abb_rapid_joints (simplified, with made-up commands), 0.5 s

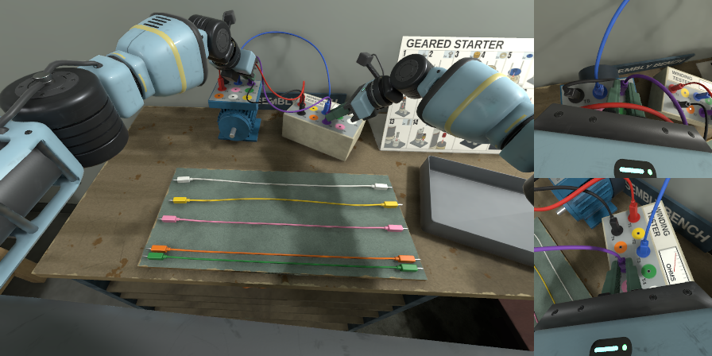R joints 106 24 -88 51 117 -51 -47, 720 -124 971, 34 62 -71, 88 -48 0, 11. L joints 112 8 -91 32 89 -44 3, 813 119 1025, 66 -27 -70, -36 -93 2, 11. Torso joints 442. Base. Camera 165 7 1349, 63 6 -77, 9 -100 0
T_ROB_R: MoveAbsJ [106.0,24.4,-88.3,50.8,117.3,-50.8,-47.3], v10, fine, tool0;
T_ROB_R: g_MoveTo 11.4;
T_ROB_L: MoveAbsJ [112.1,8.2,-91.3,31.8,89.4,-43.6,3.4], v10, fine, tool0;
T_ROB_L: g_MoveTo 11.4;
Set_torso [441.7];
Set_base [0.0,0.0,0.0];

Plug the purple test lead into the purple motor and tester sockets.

T_ROB_R: MoveAbsJ [106.2,25.1,-88.0,52.5,116.6,-50.7,-46.7], v20, fine, tool0;
T_ROB_R: g_MoveTo 26.4;
T_ROB_L: MoveAbsJ [112.5,9.8,-91.8,35.2,88.0,-43.5,5.6], v30, fine, tool0;
T_ROB_L: g_MoveTo 26.4;
Set_base [-0.1,-0.1,0.0];
